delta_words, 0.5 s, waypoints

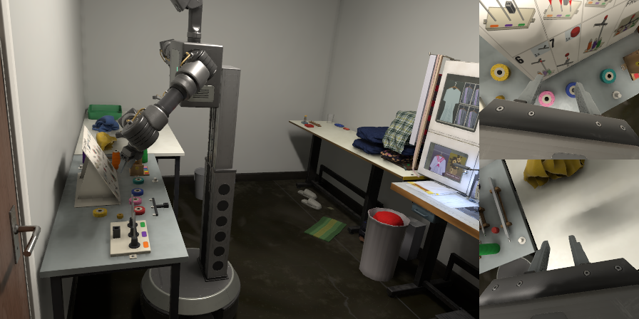R -512 566 2378, -49 87 -7, -14 0 99, 38. L -466 598 1562, -40 91 14, 33 0 94, 62. Base. Camera 750, 3 31 95, 100 -9 0

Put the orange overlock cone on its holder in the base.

R right 0 ccw 1 L right 1 tipaway 0 B500500325
